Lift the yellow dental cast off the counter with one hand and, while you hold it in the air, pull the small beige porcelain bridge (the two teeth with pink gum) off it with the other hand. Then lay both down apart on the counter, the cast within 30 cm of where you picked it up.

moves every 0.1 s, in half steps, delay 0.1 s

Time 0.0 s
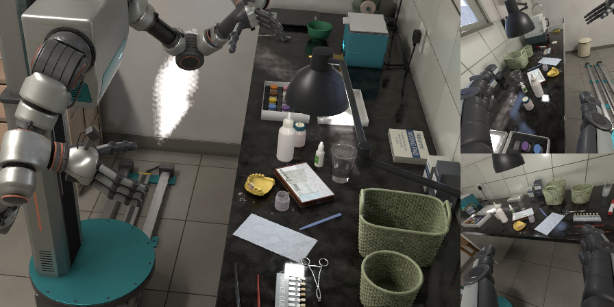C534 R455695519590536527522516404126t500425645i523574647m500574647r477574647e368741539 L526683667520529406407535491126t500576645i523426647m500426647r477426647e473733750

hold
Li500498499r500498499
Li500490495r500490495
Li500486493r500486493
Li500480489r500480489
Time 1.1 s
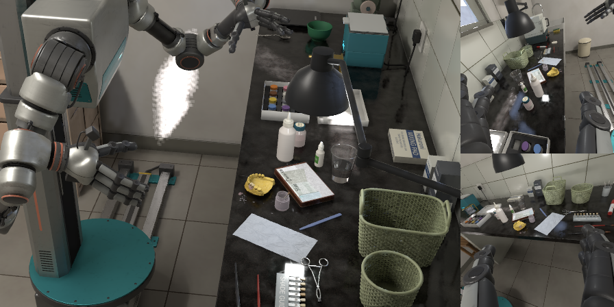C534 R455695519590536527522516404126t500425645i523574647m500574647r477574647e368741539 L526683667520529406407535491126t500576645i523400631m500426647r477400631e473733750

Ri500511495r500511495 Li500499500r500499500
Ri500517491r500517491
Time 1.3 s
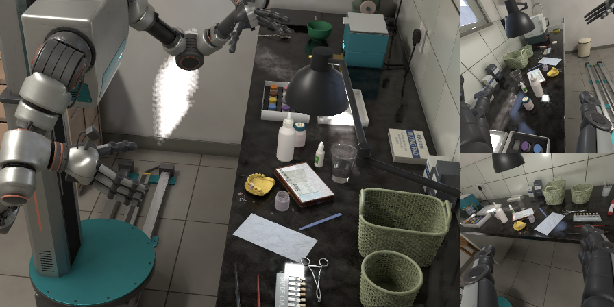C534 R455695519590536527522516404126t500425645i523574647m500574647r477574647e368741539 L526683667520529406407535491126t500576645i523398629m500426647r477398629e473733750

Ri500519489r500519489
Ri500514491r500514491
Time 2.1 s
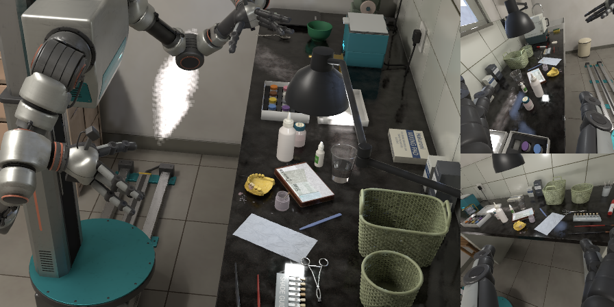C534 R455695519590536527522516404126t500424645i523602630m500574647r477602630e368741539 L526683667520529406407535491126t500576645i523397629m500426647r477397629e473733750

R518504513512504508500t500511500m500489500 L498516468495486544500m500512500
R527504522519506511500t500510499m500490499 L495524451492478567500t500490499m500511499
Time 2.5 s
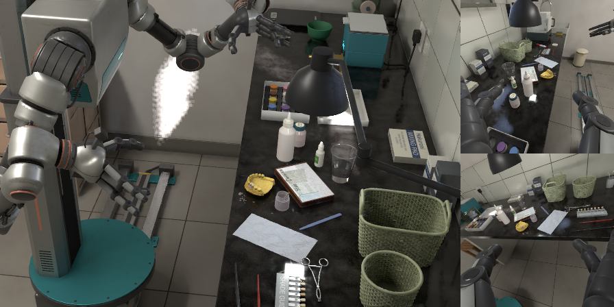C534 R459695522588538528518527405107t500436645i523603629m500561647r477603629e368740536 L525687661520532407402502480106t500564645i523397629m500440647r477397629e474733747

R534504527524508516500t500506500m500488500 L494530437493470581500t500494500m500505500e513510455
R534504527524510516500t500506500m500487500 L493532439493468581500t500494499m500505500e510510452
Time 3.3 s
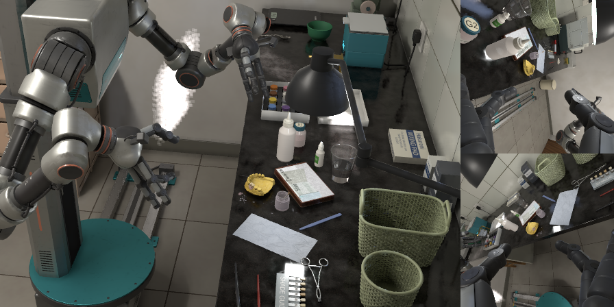C534 R475698535581550531492561421061t500453645i523603629m500532647r477603629e374730521 L523702632518547413491413451073t500551646i523399631m500460647r477399631e477739719

R534502527522512515500t500509500m500488500 L495534440495458575500e486512427
R534502527521512517500t500511500m500494500 L498534439493456574500e483510423
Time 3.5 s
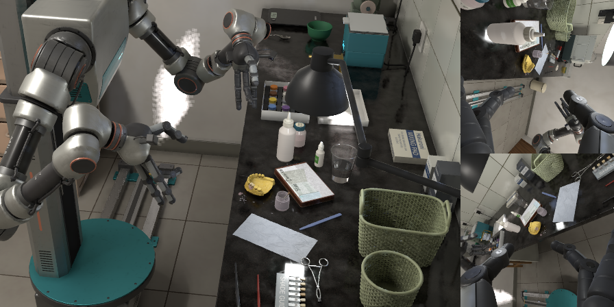C534 R478698537580552531487565425052t500456645i523603629m500527647r477603629e375729519 L522705627517549415516413453076t500550645i523397629m500457647r477397629e476740715

R534504525521512517500t500511500m500495500 L500534440494454573500e479510423
R534504527521512517500t500512500m500496500 L502534441496452573500e477506423
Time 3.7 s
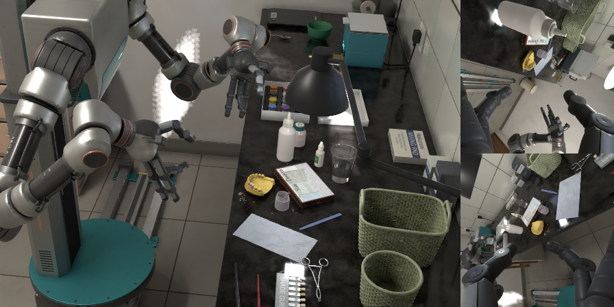C534 R482698541578554532479570432041t500461645i523603629m500521647r477603629e378725515 L522709620516553417547422460080t500551645i523397629m500452647r477397629e474741707

R534504527521512517500t500513500 L502534441496452573500e481502433
R534502527519514516500t500513500 L502536441495450571500e498494466
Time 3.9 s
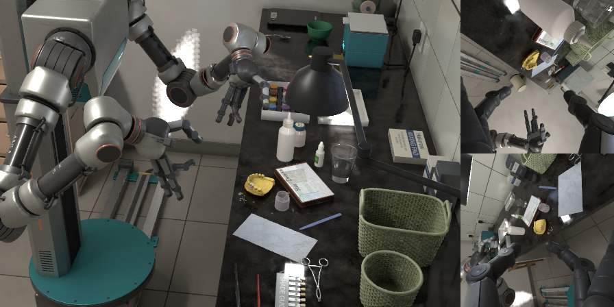C534 R487699544575557533470574441031t500469645i523603629m500518647r477603629e384720509 L522713612516557419579444476081t500551645i523397629m500452647r477397629e470742695

R536504526518514518500t500504499m500494498 L502538444496448569500e508490484
R535504528521512517500t500511496i500496503m500482493r500496503 L506538445496448569500e516484490
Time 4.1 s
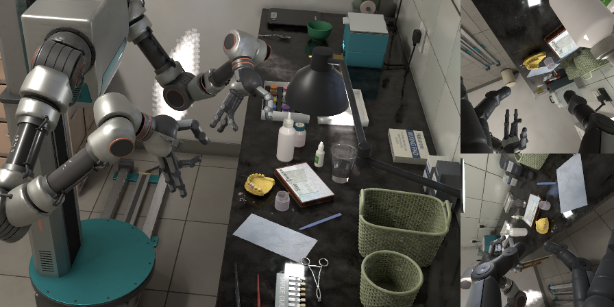C534 R490699546574559533464576446025t500475645i523603629m500517647r477603629e386718507 L522717606515559421591461489081t500551645i523397629m500452647r477397629e471741694

R534504527519514516500t500504499i500500499m500501500r500500499 L508540446497456558500e514486489
R534506525518514518500t500508498i500498501m500493498r500498501 L510542447498468541500e511488490
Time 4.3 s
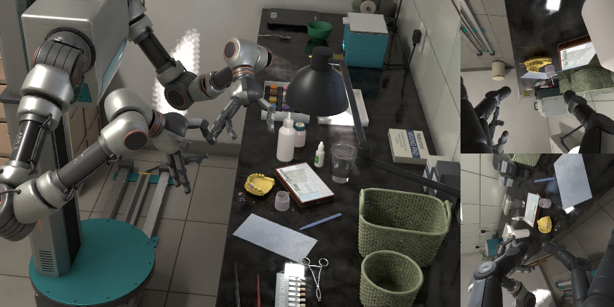C534 R494700550571561534456577454016t500478645i523602630m500512645r477602630e390713503 L523721600515562423599486508081t500551645i523397629m500452647r477397629e472740692

R533508524518514518500t500500502i500503498m500510504r500503498 L513542455499482521500e507492490
R528508520518514518500t500500501i500501500r500501500 L515540463498492508500e506494496
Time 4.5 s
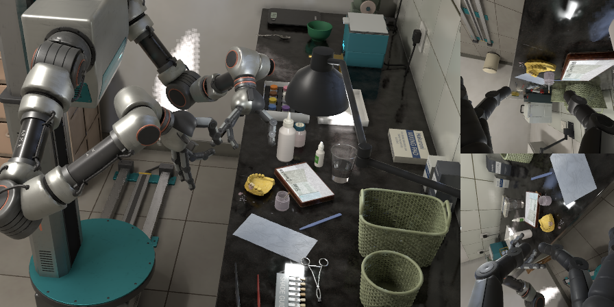C534 R497701552569563535448577462011t500482644i523601630m500510644r477601630e395708500 L524726594514564425598503521081t500551645i523397629m500452647r477397629e473738691

R520508514515514514500i500501499r500501499 L513530473e511492505
R512506508511510510500 L510520485e512492508
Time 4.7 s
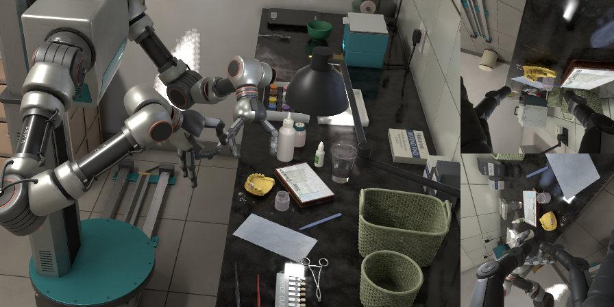C534 R501702555567566535441575471013t500482644i523603629m500513646r477603629e399702497 L525730590514565425597507524081t500551645i523397629m500452647r477397629e474738690

R506504505506504505500 L505512494e507496508
Ri500504497r500504497
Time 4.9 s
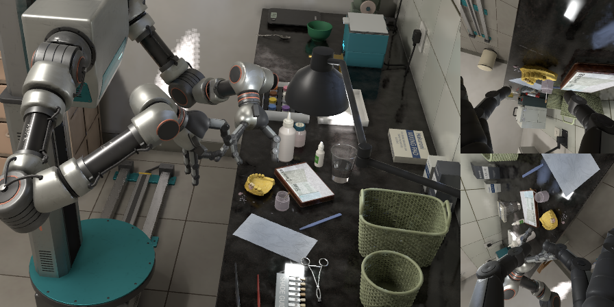C534 R502703556566567535437574477017t500482645i523600631m500516647r477600631e400700496 L526733588514564425597507525081t500551645i523397629m500452647r477397629e475737691

Ri500504496r500504496
hold
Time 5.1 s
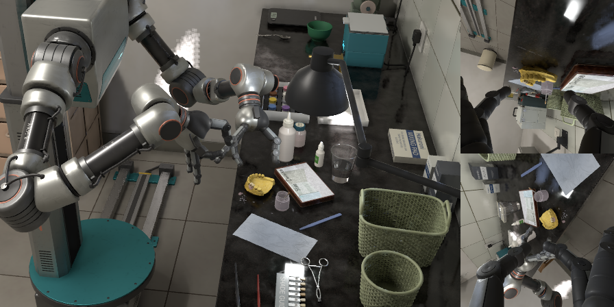C534 R503703556565567536436574478017t500482645i523599633m500517647r477599633e401699496 L526733588514564425597507524081t500551645i523397629m500452647r477397629e476736691

Ri500504497r500504497
Ri500502498r500502498 L502506492
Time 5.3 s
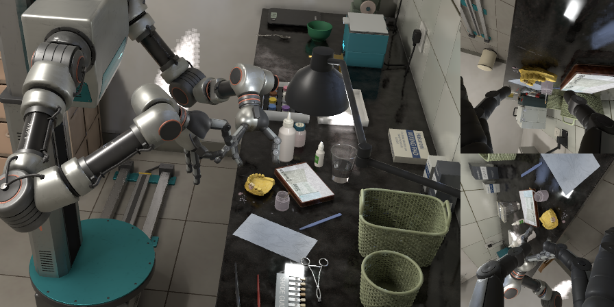C534 R502703556565567536437574478017t500482645i523599632m500517647r477599632e401699496 L526733588515564425597507524081t500551645i523397629m500452647r477397629e476737691

Ri500504496r500504496 L505516480
Ri500501499r500501499 L507526470
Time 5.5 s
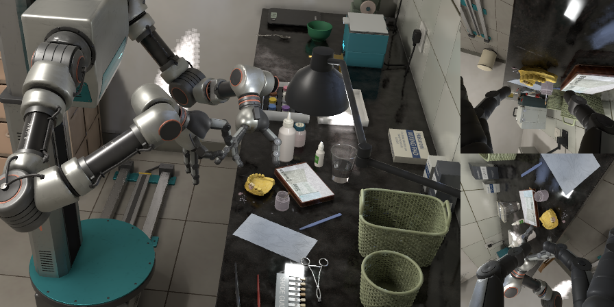C534 R502703556565567536437574477017t500482645i523601630m500517647r477601630e401699496 L527734586515564425597507524081t500551645i523397629m500452647r477397629e476736691

Ri500501499r500501499 L509536462e510490489
L508534464e514486493
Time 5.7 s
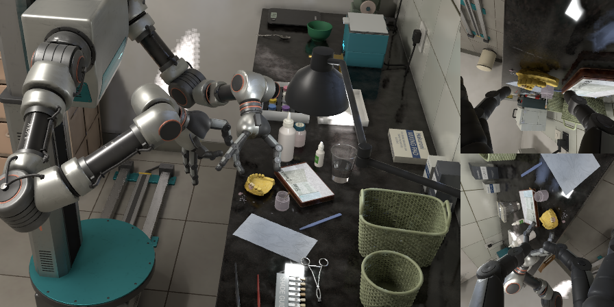C534 R502703556565567536437574477017t500482645i523603629m500517647r477603629e401699496 L528738583514564425597507524081t500551645i523397629m500452647r477397629e475736689

L506524478t500498500m500501500
L502516487
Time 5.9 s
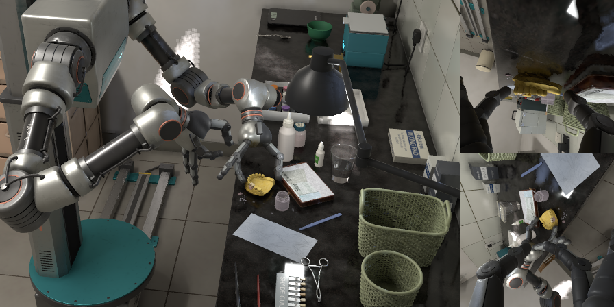C534 R503703556565567536437574477017t500482645i523602629m500517647r477602629e401699496 L529741579514564425597507524081t500551645i523397629m500452647r477397629e477734688

L500512496
L501508498m500501500
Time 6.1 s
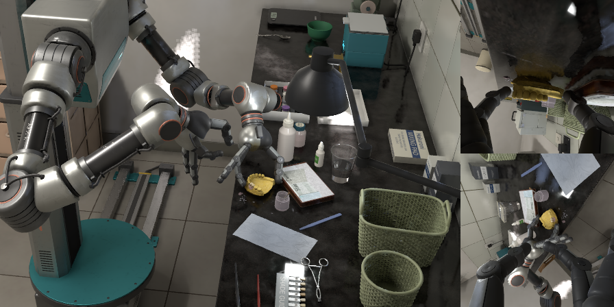C534 R502703556565567536437574477017t500482645i523602629m500517647r477602629e401699496 L529743578514564425597507524080t500549645i523397629m500452646r477397629e477734687

hold
hold
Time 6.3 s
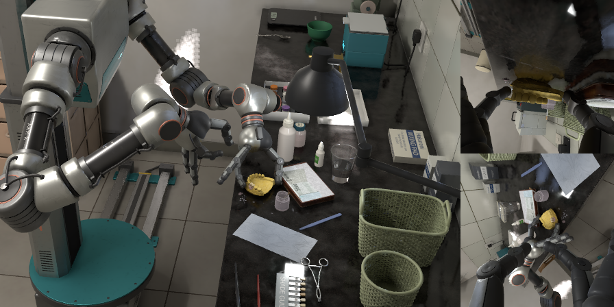C534 R502703556565567536437574477017t500482645i523602629m500517647r477602629e401699496 L529743578515564425597507524079t500549645i523397629m500452646r477397629e477734687

Lt500498500m500503500
Lt500492500m500509500
Lt500489500m500512500
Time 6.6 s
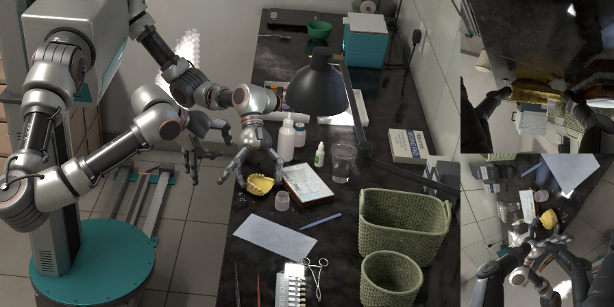C534 R502703556565567536437574477017t500482645i523602629m500517647r477602629e401699496 L529743578515564425597507524077t500548645i523397629m500454646r477397629e477734687

Lt500499500m500502500
Lt500494500i500503502m500514499r500503502
Lt500485499i500506505m500527496r500506505
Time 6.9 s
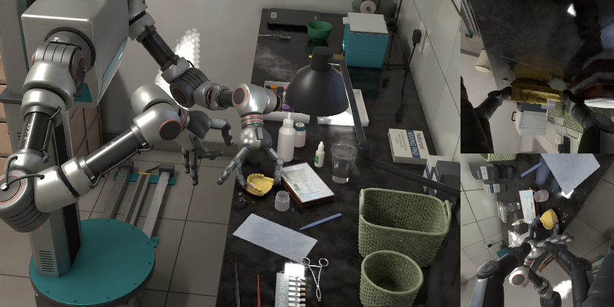C534 R502703556565567536437574477017t500482645i523602629m500517647r477602629e401700496 L529743578515564425597507524073t500546645i523397629m500455647r477397629e477734687

Lt500478497i500506505m500536492r500506505
Li500506505m500533492r500506505
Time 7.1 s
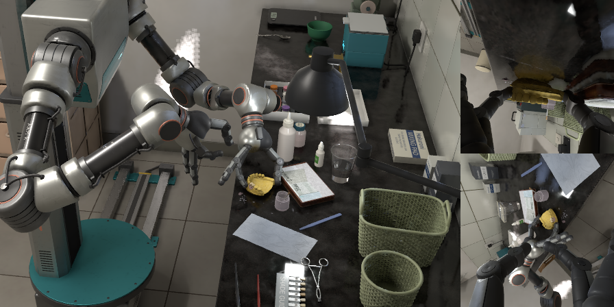C534 R502703556565567536437574477017t500482645i523602629m500517647r477602629e401700496 L529743578515564425597507524071t500546645i523401632m500458647r477401632e477734687

Lt500475496i500506505m500535491r500506505
Li500507505r500507505
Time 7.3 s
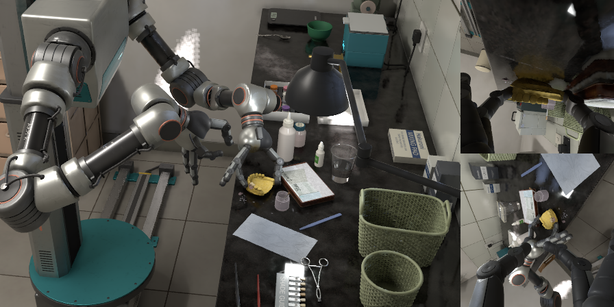C534 R502703556565567536437574477017t500482645i523602629m500517647r477602629e401700496 L529743578515564425597507524070t500546645i523405635m500459647r477405635e477734687

Li500507504r500507504
L500498500i500507504r500507504
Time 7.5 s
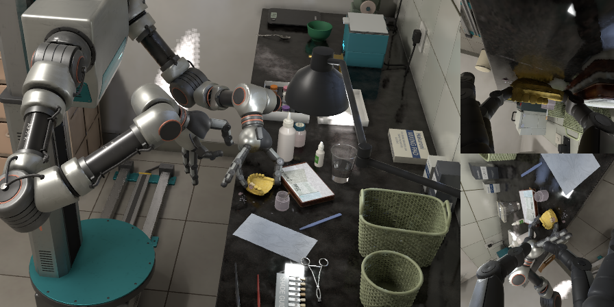C534 R502703556565567536437574477017t500482645i523602629m500517647r477602629e401700496 L529743578515564425597507524070t500546645i523408638m500458647r477408638e477734687

R504504502 L500494500i500507504r500507504
R509510504 L500486500501502498500i500507504r500507504
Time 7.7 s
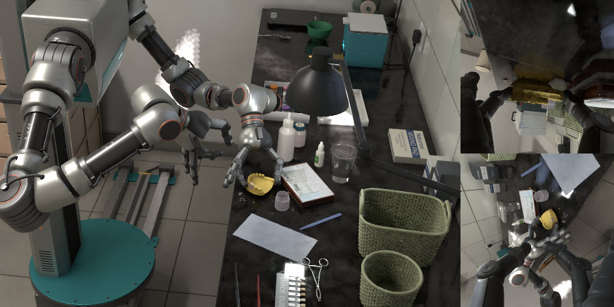C534 R503703556565567536437574477017t500482645i523602629m500517647r477602629e401699496 L529743578515564425597507524070t500546645i523413640m500458647r477413640e477734687

R514518507 L500472500502506490500i500507504r500507504
R519526511 L499462497504510482500i500506503r500506503
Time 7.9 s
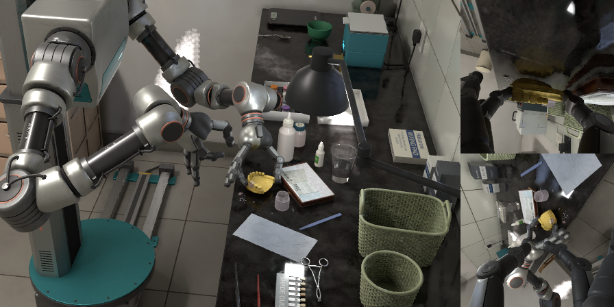C534 R504704557565567536437574477017t500482645i523602629m500517647r477602629e401699496 L529741578515564425597505523070t500546645i523416642m500458647r477416642e477734687

R523528513 L498458495506516469500
R523528513 L499458493509522458500i500503501r500503501
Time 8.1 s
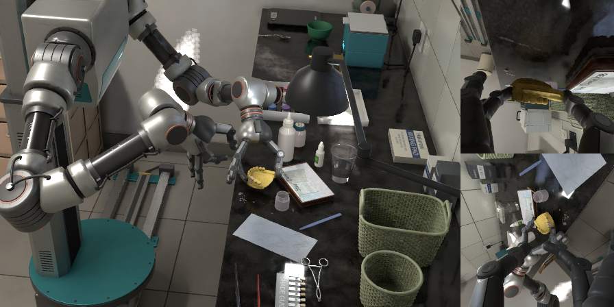C534 R506707558565567536437574477017t500482645i523602629m500517647r477602629e403699496 L529737578517564425598496519070t500546645i523420644m500458647r477420644e479732687

R523528511 L500458491511526454500
R523528511 L501458489513526455500
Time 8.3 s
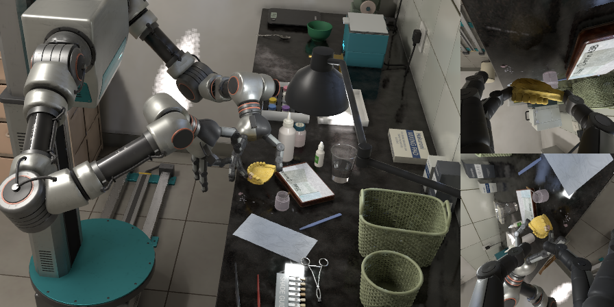C534 R509711559565567536437574477017t500482645i523602629m500517647r477602629e405700496 L529732577521564426597478509070t500546645i523421645m500458647r477421645e482730688

R521528512 L501462485514524458500
R521528512 L500466482514524458500
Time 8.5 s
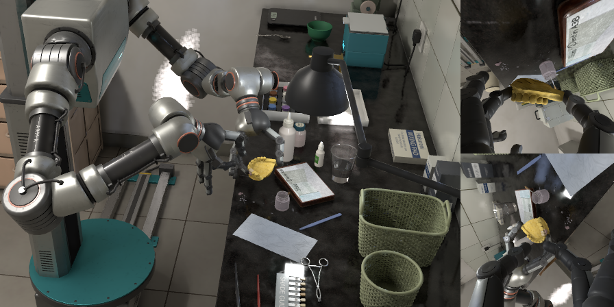C534 R511714561565567536437574477017t500482645i523602629m500517647r477602629e407702497 L529728575525563427592462498069t500545645i523422645m500458647r477422645e485726689

R519524511 L501470480514524456500
R516520508 L501476480515522459500
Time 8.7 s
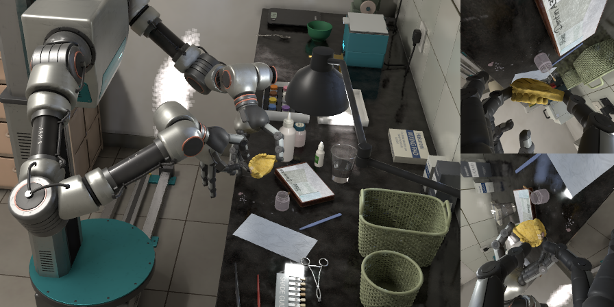C534 R514717562565567536437574477017t500482645i523602629m500517647r477602629e409705498 L529724573529563428584447488069t500546645i523422645m500458647r477422645e488723688

R511514505 L501484485513518468500
R505508503 L501492489508512479500
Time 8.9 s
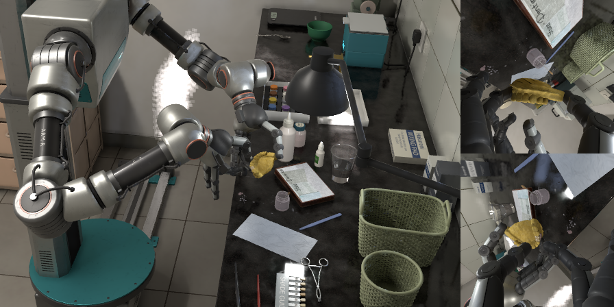C534 R516719563565567536437574477017t500482645i523602629m500517647r477602629e412707499 L529721571533562429572435476069t500546645i523422645m500458647r477422645e492717687

L500496496
hold
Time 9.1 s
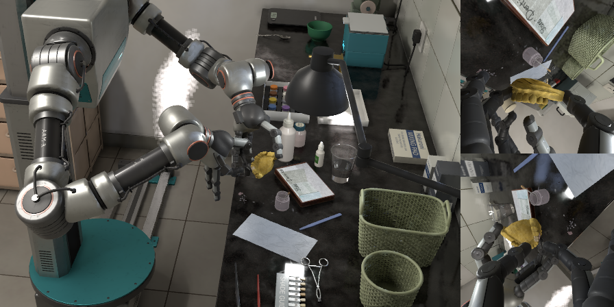C534 R516719563565567536437574477017t500482645i523602629m500517647r477602629e412707499 L529721570534562429569432474069t500546645i523422645m500458647r477422645e492717687

R500500500 L500500500500500500500
hold
R502502501
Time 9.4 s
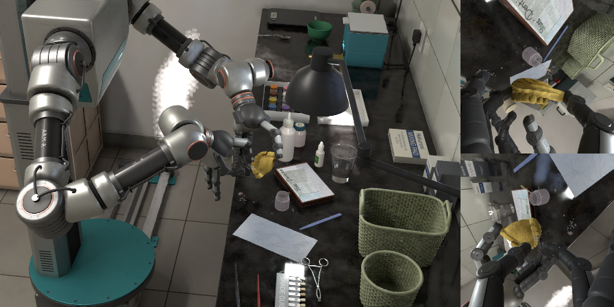C534 R516719563565567536437574477017t500482645i523602629m500517647r477602629e412708500 L529721570534562429569432474069t500546645i523422645m500458647r477422645e492717687

R510508507
R517514510497502501500
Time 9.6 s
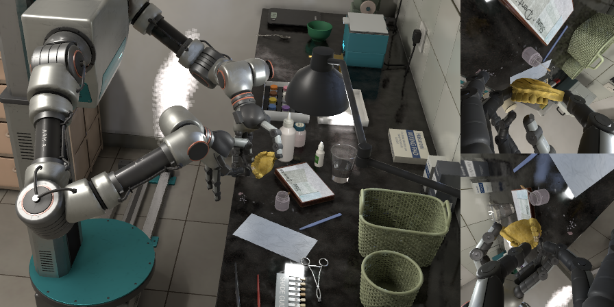C534 R516720563565567536437574477017t500482645i523602629m500517647r477602629e412708500 L529721570534562429569432474069t500546645i523422645m500458647r477422645e492717687

R523518513
R524520516496500500500
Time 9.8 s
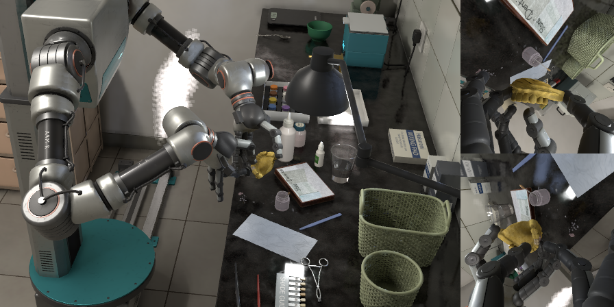C534 R519722564565567535436573477017t500482645i523602629m500517647r477602629e414710501 L529721570534562429569432474069t500546645i523422645m500458647r477422645e492717687

R517516510
R509510504497500501500
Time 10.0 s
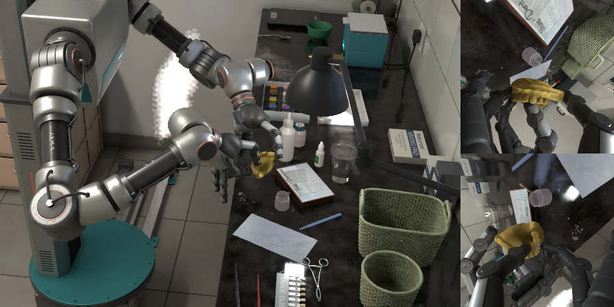C534 R521724566565568534436573476017t500482645i523602629m500517647r477602629e417712503 L529721570534562429569432474069t500546645i523422645m500458647r477422645e492717687

R504504502
hold
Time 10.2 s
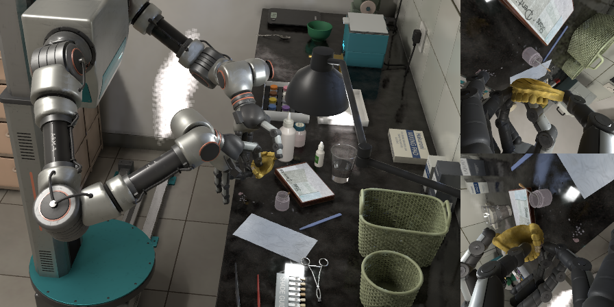C534 R522725566565568533436573475017t500482645i523602629m500517647r477602629e419713503 L529721570534562429569432474069t500546645i523422645m500458647r477422645e492717687

hold
Rt500502501m500496500
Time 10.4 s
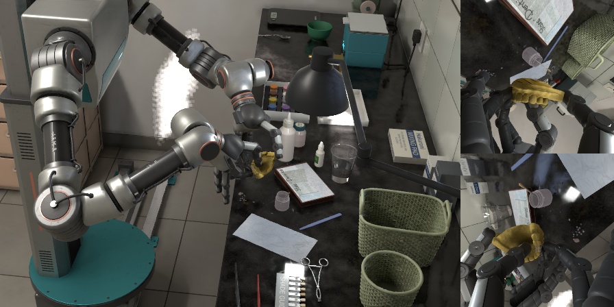C534 R522725566565568533436573475017t500482645i523602629m500517647r477602629e419713503 L529721570534562429569432474069t500546645i523422645m500458647r477422645e492717687

Rt500504501m500494500
Rt500504500
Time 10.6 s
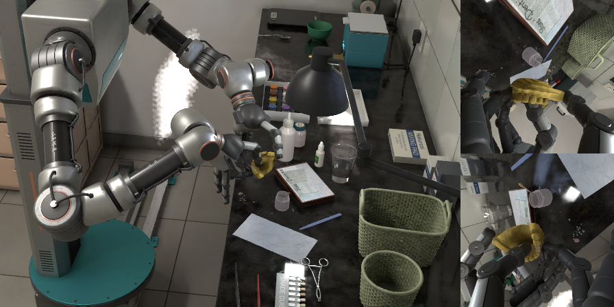C534 R522725566565568533436573475015t500482645i523602629m500515647r477602629e419713503 L529721570534562429569432474069t500545645i523422645m500458647r477422645e492717687

Rt500506500m500499500
Rt500506500
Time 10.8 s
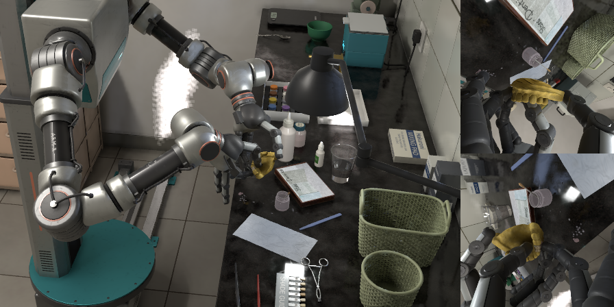C534 R522725566565568533436573475011t500485645i523602629m500514648r477602629e419713503 L529721570534562429569432474069t500546645i523422645m500458647r477422645e492717687

Rm500500499
hold
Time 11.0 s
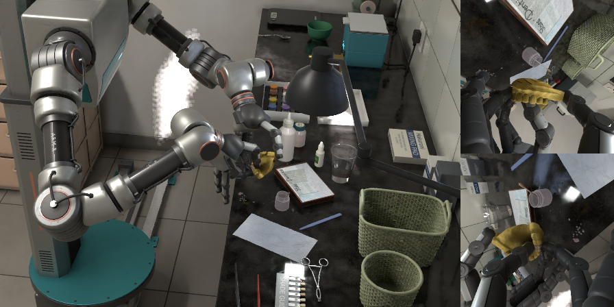C534 R522725566565568533436573475009t500487645i523602629m500514648r477602629e419713503 L529721570534562429569432474069t500546645i523422645m500458647r477422645e492717687

Rt500504498i500499501m500489496r500499501
Rt500509496i500494505m500482493r500494505 L499498502
Rt500512494m500477490
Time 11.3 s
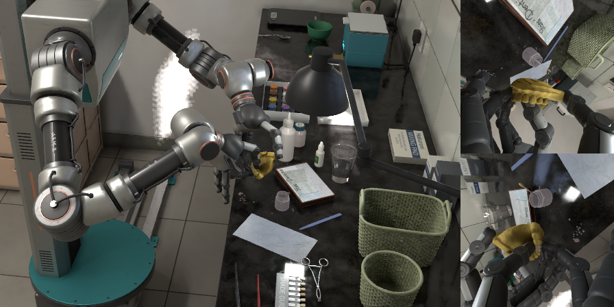C534 R522725566565568533436573475008t500488646i523602629m500514647r477602629e419713503 L529721570534562429569432474069t500546645i523422645m500458647r477422645e492717687

Rt500512494i500494505m500480491r500494505
Rt500511495i500494505m500483493r500494505
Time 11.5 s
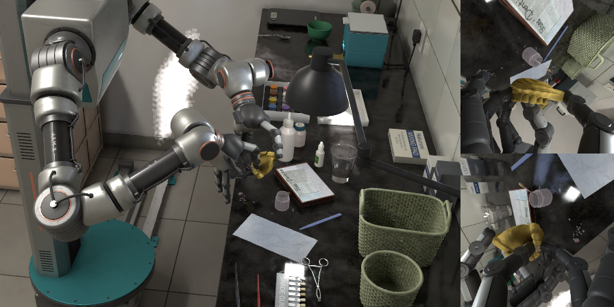C534 R522725566565568533436573475005t500489645i523599632m500511646r477599632e419713503 L529721570534562429569432474069t500546645i523422645m500458647r477422645e492717687

Rt500507497i500494505m500489496r500494505
Rt500505498i500493505m500491497r500493505
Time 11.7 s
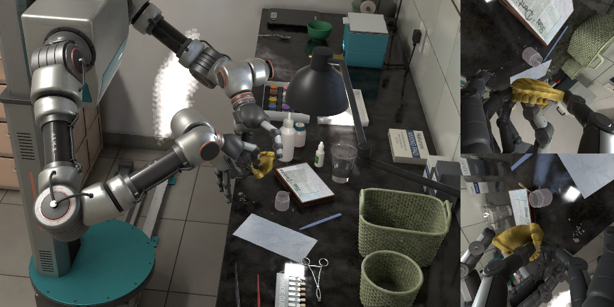C534 R522725566565568533436573475004t500489645i523596635m500511646r477596635e419713503 L529721570534562429569432474069t500546645i523422645m500458647r477422645e492717687

Ri500493504r500493504
Ri500496503r500496502
